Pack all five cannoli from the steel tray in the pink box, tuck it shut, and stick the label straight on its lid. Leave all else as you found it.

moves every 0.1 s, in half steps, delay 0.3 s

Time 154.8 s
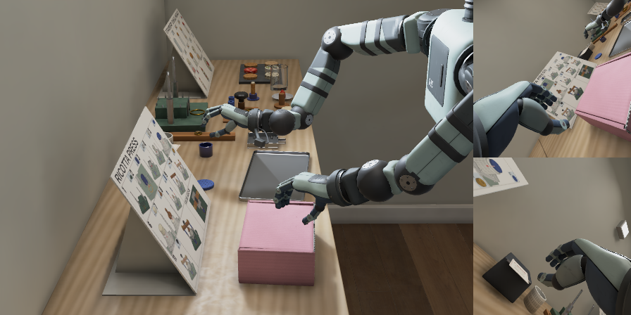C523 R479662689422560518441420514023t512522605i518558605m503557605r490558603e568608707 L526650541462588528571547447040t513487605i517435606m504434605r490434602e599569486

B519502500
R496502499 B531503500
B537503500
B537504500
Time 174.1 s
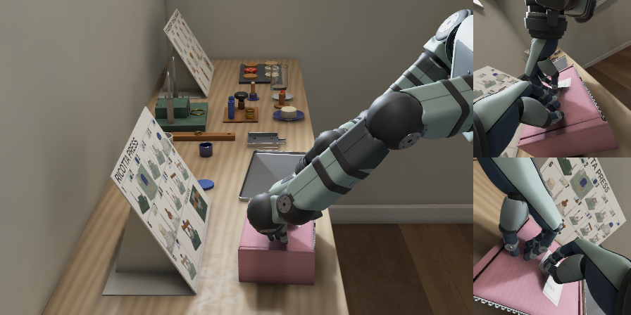C523 R522672574506600498406506535000t515541600i518546604m508547605r490543602e580643631 L521675560528591531523525406006t513470604i517451605m504451605r490452602e562592507

R499486504498500495500
R499484504 Lr499496503
R499486502498500499500t504521488 L504506501
hold
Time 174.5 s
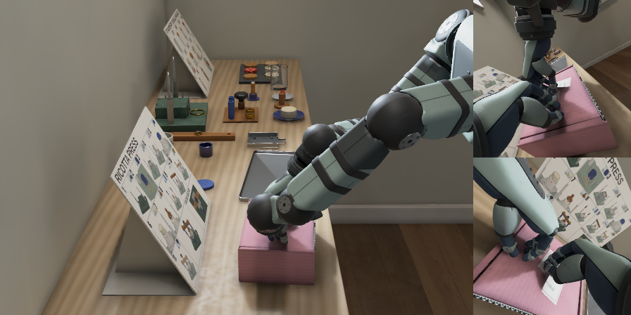C523 R522671574514599496407514534000t514540601i517546604m504546606r490543602e581644629 L521675560528591531523525406006t513470604i517451605m504451605r489451602e562592506

hold
Lr499496502
hold
hold
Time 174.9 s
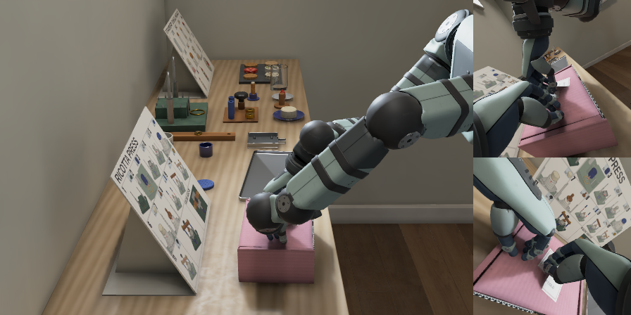C523 R521670575514599495407515534000t513539601i517546604m504547606r490543602e581644629 L521675560528591531523525406006t513470604i517451605m504451605r490451603e562592506

R501492503
R501492504t505521487i500486494m500486491 L506510500r499495501
R502492505 L506512500
R502490505t505523486i499485493m499483490r500499500 L506512500
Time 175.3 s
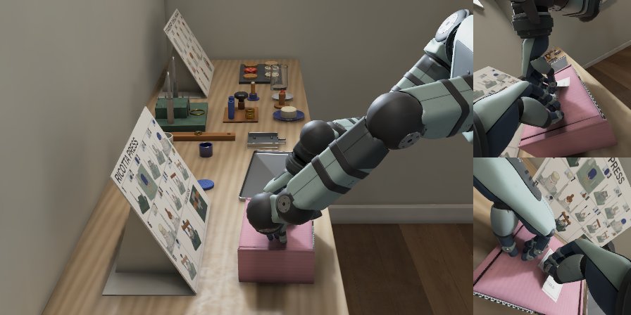C523 R521670575514599495407515534000t513539601i517546604m504547606r490543602e581644629 L521675560528591531523525406006t513470604i517451605m504451605r490451602e562592506

R501490504m497483490r500498500 L506512500
R500492506 L504514499
R502492507 Lr499497503
L507514498
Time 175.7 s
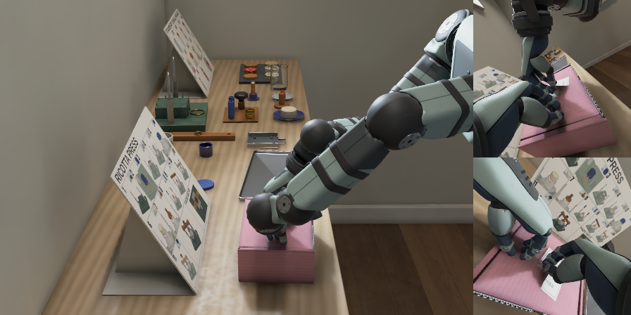C523 R521670575514599494407515534000t514539601i516546604m506547606r490542602e581644629 L521675560528591531523525406006t513470604i517451605m504451605r489450601e562592506

hold
R501490503 Lr499499502
hold
Lr499500501
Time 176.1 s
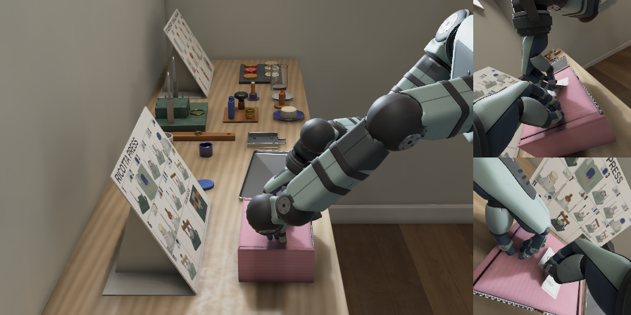C523 R521670576514599494407515534000t513539602i514546604m503547606r490541602e581644630 L521675560527591531522526406006t513470604i517451605m504451605r490449602e562593506

R501492504
R502492507491502501500
R503490510482502504500 L507516498r499500501
R504490512478500507500 Lr499501501
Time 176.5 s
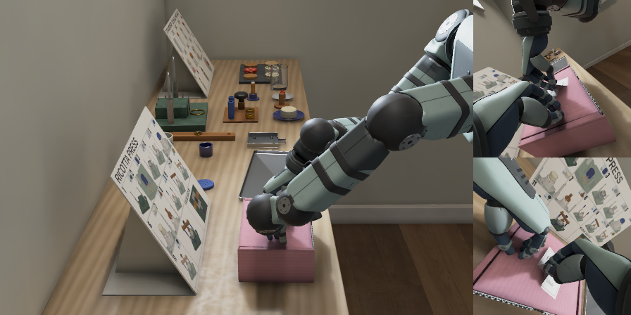C523 R521670576514599494407515534000t513538602i514546604m503547606r490541602e581644630 L521675560527591532522526406006t513470604i517451605m504451605r490449603e562593506

R503492514478500507500 Lr499501501
R503492514478502507500
R504492512478502507500 Lr499502501
R504492512478500507500
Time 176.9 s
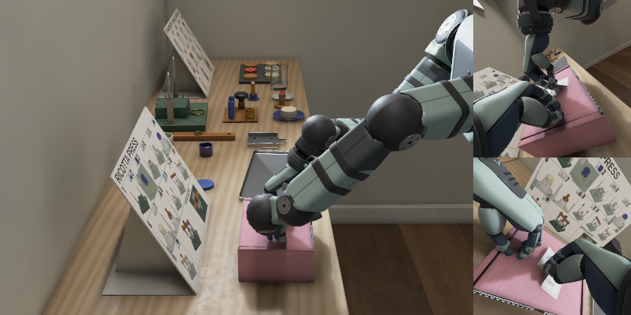C523 R522669577510598481406516531000t513538602i514545604m503547606r490541602e586649635 L521675560527591532522526406006t513470604i517451605m504451605r490449602e562593506

R503492514476500506500 Lr499503501
R503494514475500506500 L506518496r499503500
R506494513474500508500
R506496513476500506500e549522482 Lr499504500
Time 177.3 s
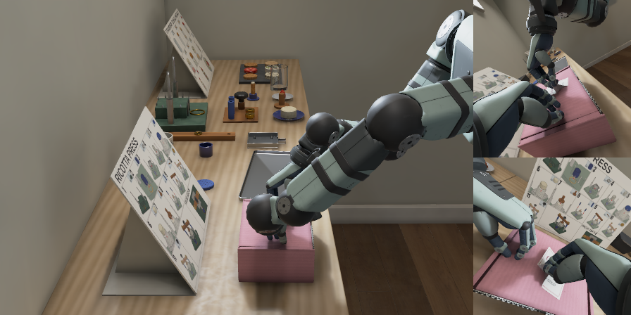C523 R522669579505594465406516529000t513538602i514545604m503547606r490541602e594655638 L521675560527591532522526406006t513470604i517451605m504451605r490449603e562593507

R502496511483502505500e540514472 Lr499504500
Re520504480 L506518496r499504500
R502494507
R502494507500500500500 Lr500505499
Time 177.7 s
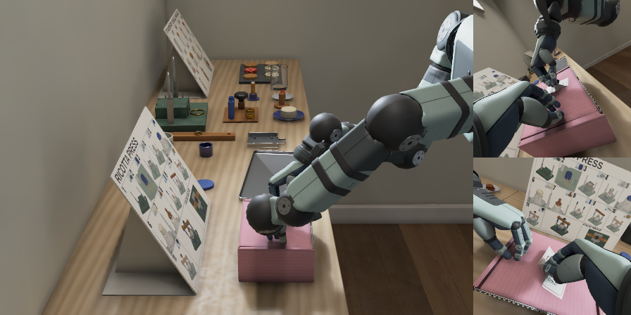C523 R523669580501586449405516526000t513538602i514545604m503547606r490541602e604660634 L521675561527591532522527406006t513470604i517451605m504451605r489449603e562593507

hold
hold
L506520494r499505499
R504492508t506525485m502482489
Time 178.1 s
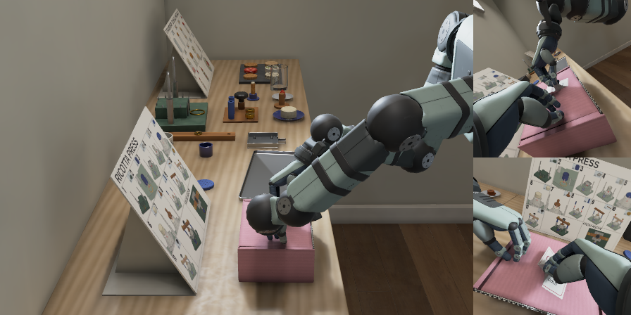C523 R523669580500585447405516526000t513538602i514545604m503547606r490541602e605660633 L521675561527591532522527406006t513470604i517451605m504451605r489450603e562593507

R503490510 L505520491
R502488511 Lr500505499
L506522489r500506499
R503488510t506526484i502487494m503484489
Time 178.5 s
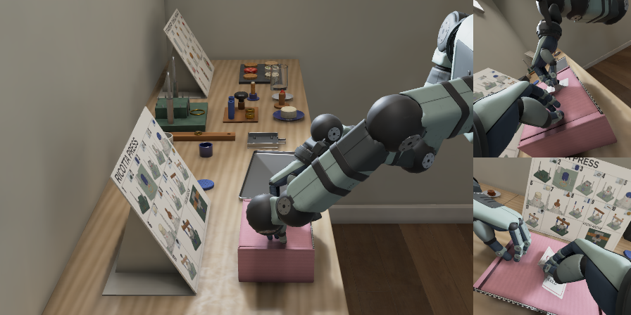C523 R523669580500585447405516526000t513538602i514545604m502547606r490541602e606660633 L521675561527591532521527406006t513470604i517451605m504451605r489450602e562593507

L506522489t499501500r500507499
Rt504526484i503485492m502487493
R502500505 Lt499501501
R499506502 Lr500508499
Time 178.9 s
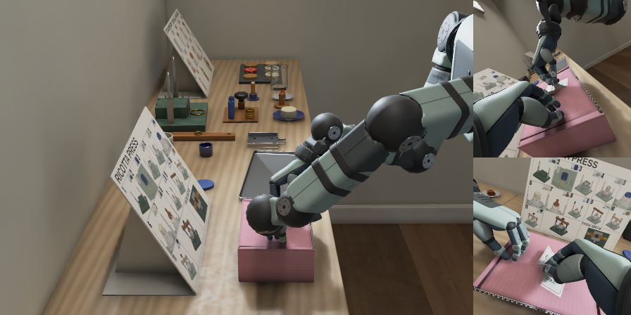C523 R523668581500585447405516526000t513538602i514545604m502546606r490541602e606660634 L521675560527591532521527406005t513469604i517451605m504451605r489450602e562594507

hold
R500506500503500497500 Lr501508498
R499502497510496497500 L505522493t499502500
R496498494517492495500 L505518493r501508498
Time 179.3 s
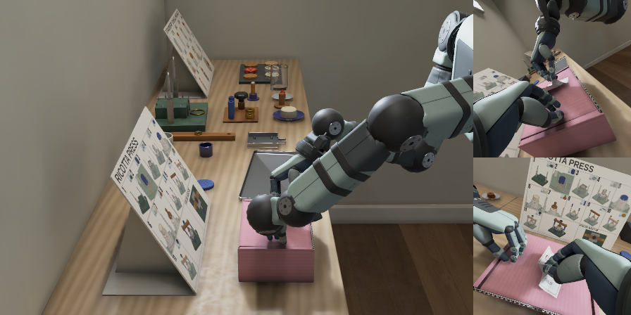C523 R523666582499584446405515526000t512537602i515544603m500546606r490541602e605660633 L521675560527591532521527406005t513469605i517451605m504451605r489449603e562594507

R494496494518490496500 L506516496r500509498
R495494492518490496500 L506514496
R496494492518490496500 L506512496t498501500
R497494490518490496500 L506512496
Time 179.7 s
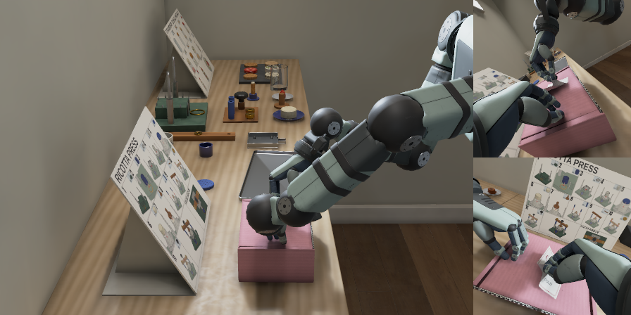C523 R523666581503589454404515523000t513538602i515544603m501546606r490541602e600658635 L520675560527591532522526406006t513470605i517451605m504451605r490450603e562594507

R495496490518490496500 L504510495t500499500r501507497
R495500490517490495500 L504508495
R497500490516490497500 Lr500505498
R497500490518490498500 Lr500503499
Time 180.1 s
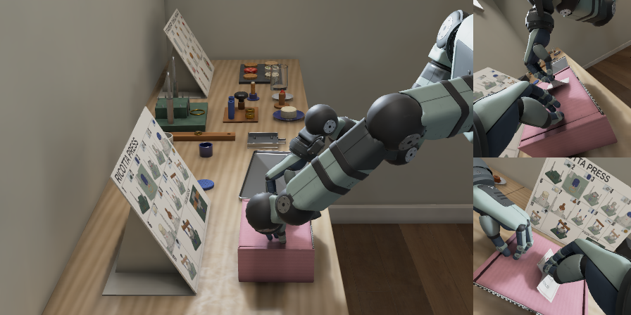C523 R522666580508594467403515518000t513538602i515545603m501545605r490540602e593654635 L520675561528591531522526406007t512471605i517451605m504451605r489452602e562593507

R497500490518492498500 Lr500501500
R497502490516492497500 Lr500500501
R498500495509494499500 Lt500501500r500499501
Lr500498501
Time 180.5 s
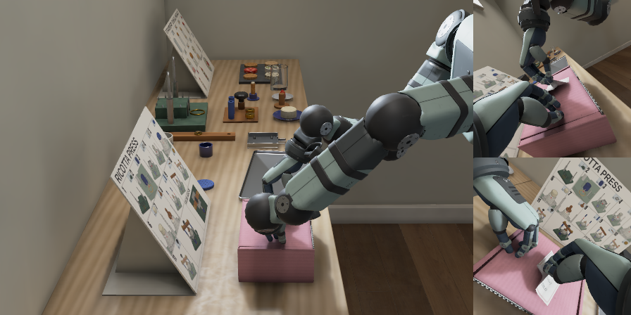C523 R521666578513597481402515512000t513538602i514545604m501544605r490540602e588650633 L520675561528591531523525406005t512469604i517451605m504451605r490456600e562593507

Rm503490496 Lr500497501
Lr500496501
Lr499496502
R503494503493504502500 L506508500r499496502
